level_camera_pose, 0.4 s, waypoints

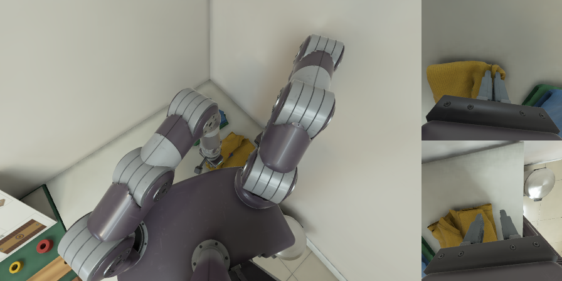R 232 818 325, 1 100 -2, 64 -2 -76, 37. L 1 841 285, 1 100 1, -71 0 71, 8. Base. Camera 873, 0 90 43, 100 0 0
R558705331501600498564498424037 L500710321501600501429500571008 B500500500

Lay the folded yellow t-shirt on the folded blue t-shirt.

R552702339500600498564498423038 L500710321501600501429500571007
